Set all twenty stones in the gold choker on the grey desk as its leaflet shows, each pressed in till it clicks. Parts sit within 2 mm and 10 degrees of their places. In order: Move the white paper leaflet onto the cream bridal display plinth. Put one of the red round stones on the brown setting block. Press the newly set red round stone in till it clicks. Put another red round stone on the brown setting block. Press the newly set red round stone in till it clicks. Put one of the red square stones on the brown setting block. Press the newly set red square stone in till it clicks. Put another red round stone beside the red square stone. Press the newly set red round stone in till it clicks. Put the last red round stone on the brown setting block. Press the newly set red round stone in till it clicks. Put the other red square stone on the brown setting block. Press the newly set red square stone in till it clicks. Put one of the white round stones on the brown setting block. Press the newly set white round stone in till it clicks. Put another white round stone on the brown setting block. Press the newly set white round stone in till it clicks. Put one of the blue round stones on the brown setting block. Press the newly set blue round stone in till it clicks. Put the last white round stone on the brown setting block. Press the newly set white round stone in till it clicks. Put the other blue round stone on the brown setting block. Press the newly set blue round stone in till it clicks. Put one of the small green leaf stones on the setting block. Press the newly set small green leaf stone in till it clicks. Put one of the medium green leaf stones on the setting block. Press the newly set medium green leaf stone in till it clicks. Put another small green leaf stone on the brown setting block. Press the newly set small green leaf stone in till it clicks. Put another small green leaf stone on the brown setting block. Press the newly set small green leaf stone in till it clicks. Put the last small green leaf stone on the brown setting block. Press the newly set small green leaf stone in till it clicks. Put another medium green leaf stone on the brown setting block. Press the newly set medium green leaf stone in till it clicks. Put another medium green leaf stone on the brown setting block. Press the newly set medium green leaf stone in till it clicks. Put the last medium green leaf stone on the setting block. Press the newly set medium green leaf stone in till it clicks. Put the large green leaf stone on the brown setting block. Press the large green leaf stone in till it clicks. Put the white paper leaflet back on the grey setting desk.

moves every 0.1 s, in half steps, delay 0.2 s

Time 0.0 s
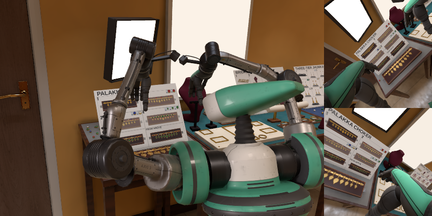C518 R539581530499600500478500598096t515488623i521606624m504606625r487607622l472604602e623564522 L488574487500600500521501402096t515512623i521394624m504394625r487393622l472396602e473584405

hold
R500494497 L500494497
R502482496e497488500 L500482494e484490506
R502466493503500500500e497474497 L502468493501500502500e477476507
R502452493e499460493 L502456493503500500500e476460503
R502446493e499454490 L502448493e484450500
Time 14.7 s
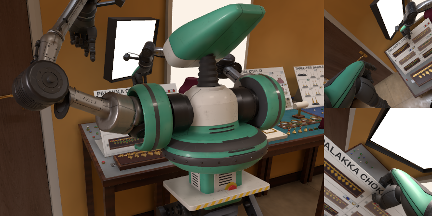C518 R477591587509598485448518584003t515534624i521551626m504553624r487550622l472552610e568552556 L444536491500600500540500408072t515512623i515395624m506457575r490460566l478461559e438540405

R505494491i499481491r501495497l502497499
R511488478i501480491r501494496
R520476451t504531485m501496498
R528462435
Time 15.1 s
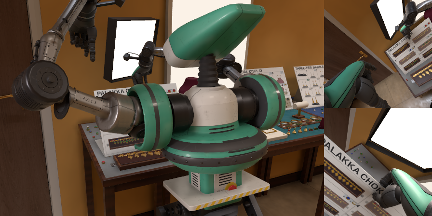C518 R478590586510598485448518584000t515537624i520550625m504550623r487548623l472551610e569552556 L443536491500600500540500408072t515512623i515395624m506457575r490460566l478461559e438540405

R527440437r502495498l500498499
R527420448
R539414456
R556428454
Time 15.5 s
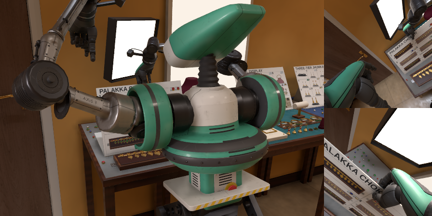C518 R483581574509598485448517584000t516537624i521549625m505549623r488547621l473548609e576545556 L444536491500600500540500408072t515512623i515395624m506457575r490460566l478461559e438540405

R578458449r500498499
R590482440
R595496436e589498496
R596498442e590502491
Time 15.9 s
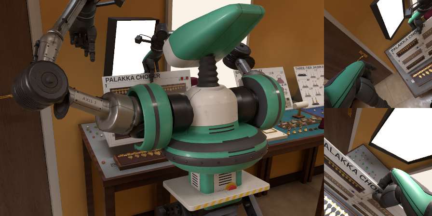C518 R496570565509599486448517584000t516537624i521549625m505549623r488547622l473547608e590542556 L443536491500600500539500408072t515512623i515395624m506457575r490460566l478461559e438540405

R601496454e593506486
R604496472498502499500
R608498500
R608498526498504499500
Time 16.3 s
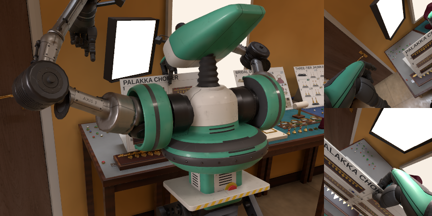C518 R514570555509599486448516584000t516537624i521549625m505549623r488547622l473547608e604542555 L444536491500600500539500408072t515512623i515395624m506457575r490460566l478461559e438540405

R607498539497504498500
R606498541498504499500
R606498541498504499500
R606498541498506499500
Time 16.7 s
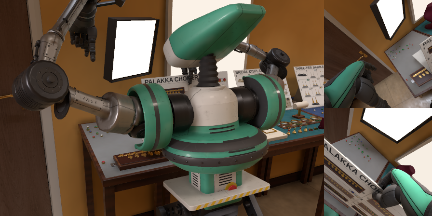C518 R539570561508599485451517585000t516537624i521549625m505549623r487547622l473548608e628551549 L444536491500600500539500408072t515512623i515395624m506457575r490460566l478461559e438540405

R604496540e568534450
R604498540500504500500e561530446
R603498542501504498500t502531485r501496498
R603498542501506498500
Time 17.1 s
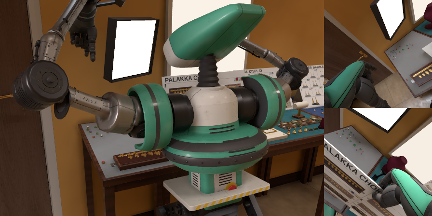C518 R557570569508598484453518587000t516537624i521549625m505549623r487547622l473548608e640557542 L444536491500600500540500408072t515512623i515395624m506457575r490460566l478461559e438540405

R604498540
R604496540500504500500
R604496540500504500500
R603498539500506500500
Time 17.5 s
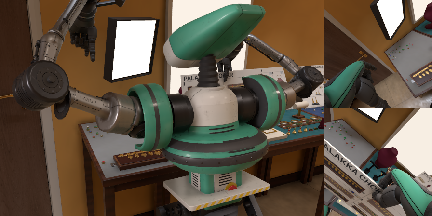C518 R581570580507598484456517588000t516537624i521549625m505549623r488547621l473548608e652565530 L444535491500600500540500408072t515512623i515395624m506457575r490460566l478461559e438540405

R597502538
R582508531501504498500
R551516519
R521520508
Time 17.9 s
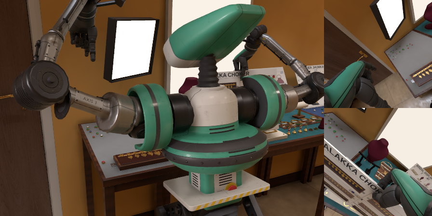C518 R600570587506598484459517590000t516537624i521549625m505549623r488547621l473548608e655568526 L444535491500600500540500408072t515512623i515395624m506457575r490460566l478461559e438540405

R502514501
hold
hold
hold
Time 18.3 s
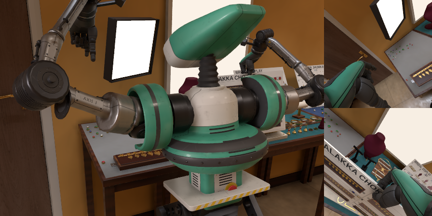C518 R606574591507599484460517590000t516537624i521549625m505549623r488547621l473548608e657569522 L444536491500600500540500408072t515512623i515395624m506457575r490460566l478461559e438540405

hold
hold
R500508500
R500518500
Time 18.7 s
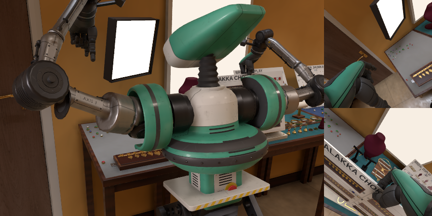C518 R606574591507599484460517590000t516537624i521549625m505549623r488547621l473548608e657569522 L444536491500600500540500408072t515512623i515395624m506457575r490460566l478461559e438540405

R501520498
R500514500
R497510512
R492510525
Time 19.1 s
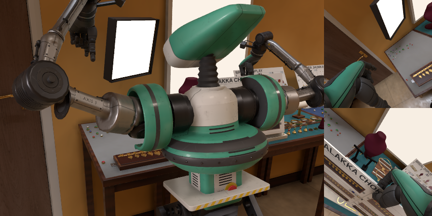C518 R606577591507599484460517590000t516537624i521549625m505549623r488547621l473548608e657570521 L444536491500600500540500408072t515512623i515395624m506457575r490460566l478461559e438540405

R488514539t501531485r501497499
R485516547
R486520550
R486520546500500500500
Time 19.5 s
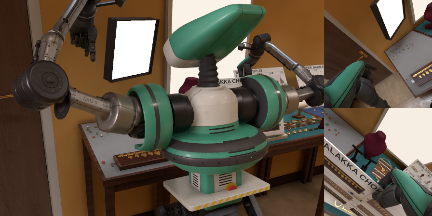C518 R604580596507598484460517590000t516537624i521549625m505549623r488547622l472548608e655569525 L444536491500600500540500408072t515512623i515395624m506457575r490460566l478461559e438540405

R489520538
R491516530m500498499l502498499
R493510519
R497504510
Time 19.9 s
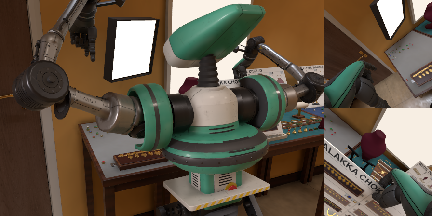C518 R602583604507598483460519590000t515536624i521549625m505549623r488548622l472549609e652568530 L444536491500600500540500408072t515512623i515395624m506457575r490460566l478461559e438540405

R500502504
hold
hold
hold
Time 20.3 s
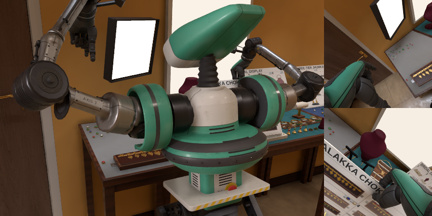C518 R601584607508598482460519590000t515536624i521549625m505549623r488548622l472550609e651568532 L444536491500600500540500408072t515512623i515395624m506457575r490460566l478461559e438540405

hold
Rt500519493i499489495m500499499r500498499l501498499 Lt500495502i500510502
Rt500502500i500499500m500499500r500499500l500499500 Lt500490501i500516500
Rt500499500i500501500m500501500r500501500l500501500 Lt500489501i500516497
Rt500499500i499501500m500502500r500502500l499502500 Lt500489500i500512490
Rt500499499i500504501m500503500r500503500 Lt500490496i501511484
Rt500500499i500504500m500503500r500503500l500504500 Lt500489489i501511487
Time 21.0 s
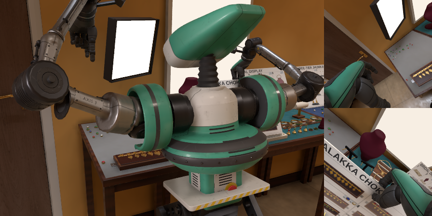C518 R601584607507598483460519590002t516534625i522551626m505550623r488548622l472550609e651568532 L444536491500600500540500408055t515503624i515411624m506457575r490460566l478461559e438540405

Rt500495499i500512500m500509501r501510500l500511500 Lt500488483i501510492
Rt500488500i500519499m500513502r500522501l500518500 Lt500490486i501510498
Rt500487500i500525496m500513501r500517500 Lt501489492i501505500
Rt500493500i499515498m500513501r500509499l499513500 Lt501489497i500504500
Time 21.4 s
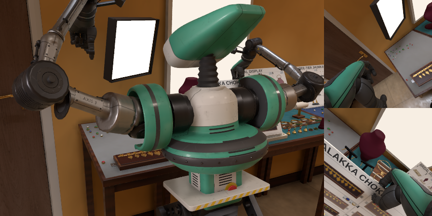C518 R601585607507598484460518590012t515529624i521556627m505557624r488556622l472558609e651568531 L444536491500600500540500408030t516486611i516426608m506457575r490460566l478461559e438540405

Rt500499500i499505500r500505499l501507500 Lt501497499i501505499m500500499r500500499
Ri500498502 Lt500503500i500501500
Lt500501500
Lt500497500
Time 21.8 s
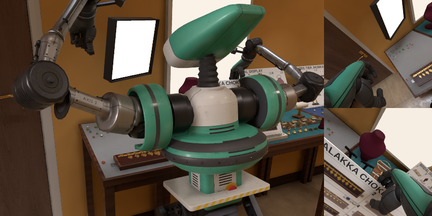C518 R601584607507598484460518590038t515520624i521574624m504571625r488571622l472574609e651568531 L444536491500600500540500408017t517477606i517433607m506457574r490460566l478461559e438540405

Ri500499500 Lm500500501
Lt500497499i500504499m500499500
R499494502 L499504502t501492497i502509496m500500497r500500498l501500498
R497486505 L493516508t500499500i500501500m500500501r500500501l501500500
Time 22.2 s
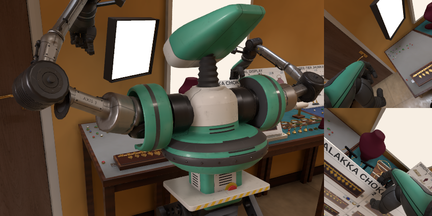C518 R601584607507598484460518590036t515521624i521573626m504572625r488573622l473575609e651568531 L444536491500600500540500408017t517476606i517432608m506457574r490460566l478461559e438540405

R494470513e486486515 L483534516i499496501m500500501r500500501
R494448522e477476526 L472558527m500500502
R496434514e477472526 L464578537502500501500
R503436488 L459590541503498499500
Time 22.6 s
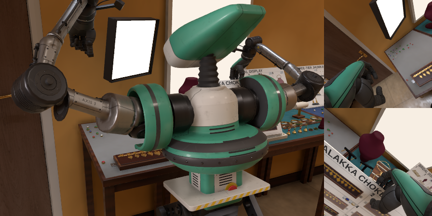C518 R600580609507598484460518590036t515521624i521572625m504572625r488573622l473575609e649565534 L442540493500600500539500408014t517474606i517433607m506456574r490460566l479461559e434545406

R509446461 L462588540e458584535
R514464446 L465582538502500501500e487546502
R517482440 L469576535502500504500
R518492448 L466580533
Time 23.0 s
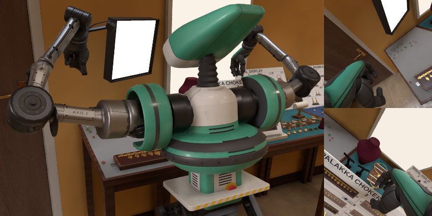C518 R601568606507598484460517590036t515521624i521572625m504572625r488573622l473575609e649563534 L433558502501600501540501408015t517474606i517432608m506456574r490460566l479461559e426560411

R513496463 L462590540
R505498480 L456598546503498502500
R500498493 L452602548
L453600546
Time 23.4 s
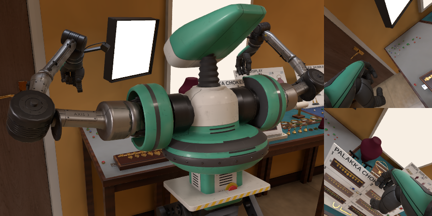C518 R605567597507599484460517590036t515521624i521572625m504572625r488573622l473575609e652565530 L427573508499600502539502408016t517474606i517432608m506456574r490460566l479461559e429559407

L454600545503498502500
L456598546
L458600547503500502500
L467600550
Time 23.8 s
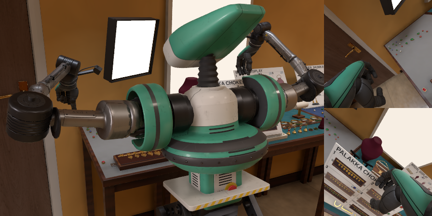C518 R605566596507598484460517590036t515521624i521572625m504572625r488573622l473575609e652565529 L418594518498600503540504408016t517474606i517432608m506456574r490460566l479461559e427560409

L481600554503502502500
L508594556503504502500
L537584558503508502500
L566564557503510502500
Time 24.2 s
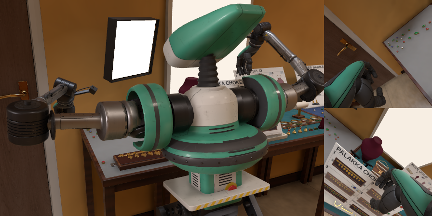C518 R604566596507598484460518590036t515521624i521572625m504572625r488573622l473575609e652565529 L412617530498600505538505408016t517474606i517432608m506456574r490460566l479461559e421570420

L588546551502512501500
L601528542502512501500
L608516538502512501500
L610508534500514500500
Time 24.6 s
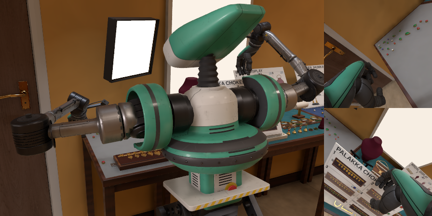C518 R605566596507598484460518590036t515521624i521572625m504572625r488573622l473575609e652565529 L424629540498600506532506405016t517474606i517432608m506456574r490460566l479461559e419580429

L612506535500514500500
L606508534500514500500
L601508531500512500500e518544570
L580504525500510500500e518530560
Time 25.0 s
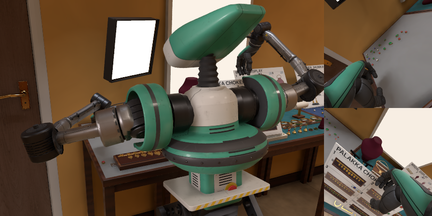C518 R605566596507598484460518590036t515521624i521572625m504572625r488573622l473575609e652565529 L449631550498600507522507403016t517474606i517432608m506456574r490460566l479461559e420595446

L555502517
L528502508500504500500
hold
hold
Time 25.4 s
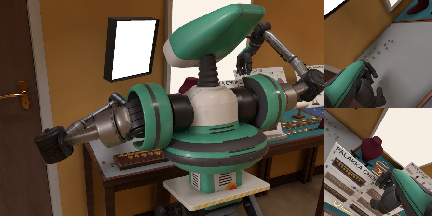C518 R605567596507598484460518590036t515521624i521572625m504572625r488573622l473575609e652565529 L464632555499600507516507402016t517474606i517432608m506456574r490460566l479461559e423600455

L500498500
hold
B499502498
L500500500 B497506494
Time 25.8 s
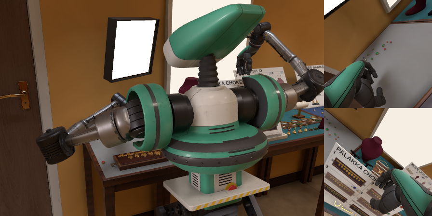C518 R605567596507598484460518590036t515521624i521572625m504572625r488573622l473575609e652565529 L464632555499600507515507401016t517474606i517432608m506456574r490460566l479461559e423600456

B494513487
B491520480
B489527473
B486533468
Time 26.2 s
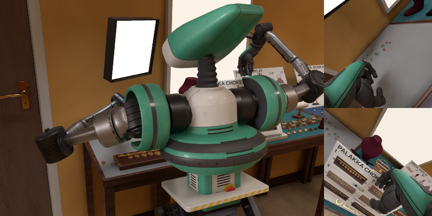C518 R606567592507598483462518591036t515521624i521572625m504572625r488573622l473575609e652565525 L464633554499600506513507401016t517474606i517432608m506456574r490460566l479461559e421600456

B484538462
B482543457
B481547453
B479550450
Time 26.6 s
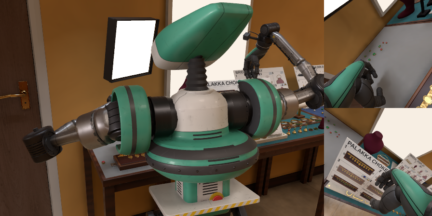C518 R608567574505598483471518594036t515521624i521572625m504572625r488573622l473575609e648565505 L464632551499600507503507400016t517474606i517432608m506456574r490460566l479461559e412600457

B478553447
B478555446
B478555445
B478554446
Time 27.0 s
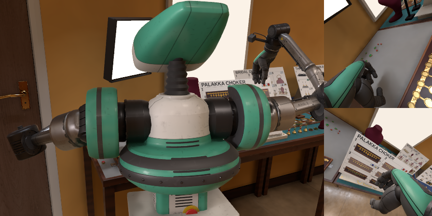C518 R609567547502598483485518597036t515521624i521572625m504572625r488573622l473575609e638565475 L462632545500600507488507401016t517474606i517432608m506456574r490460566l479461559e398600460

B478553447
B479551450
B480548452
B482544456
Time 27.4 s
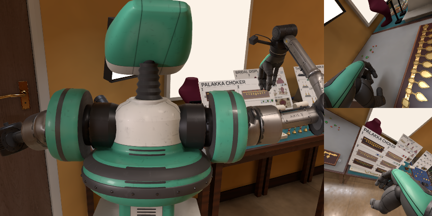C518 R604566517500598483502517598036t515521624i521572625m504572625r488573622l473575609e619565436 L459632540502600507472507404016t517474606i517432608m506456574r490460566l479461559e380600468

B484539461
B486533467
B488527472
B490521478
